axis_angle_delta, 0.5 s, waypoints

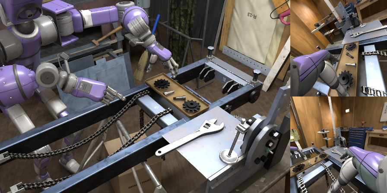R 590 6 950, -3 62 -78, 96 22 14, 72, tips 15 -12 123, 15 106 124, 7 44 75, -10 40 66. L 571 328 876, 4 -3 -100, -92 -39 -2, 96, tips 15 12 123, 23 -106 124, 6 -106 125, -10 -40 66. Base. Camera 1203 -507 1555, -52 60 -61, 76 65 -1

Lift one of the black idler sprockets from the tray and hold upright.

right position: 0.0 0.0 0.1; thumb: 0.0 0.0 0.0; index: 0.0 0.0 0.0; middle: 0.0 0.0 0.0; ring: 0.0 0.0 0.0
left position: -0.8 1.2 0.3; rotation: 0.66 0.71 0.24 2.9; thumb: 0.0 0.0 0.0; index: -0.1 0.0 0.0; middle: 0.0 0.0 0.0; ring: 0.0 0.0 0.0
base: 0.0 0.0 0.0
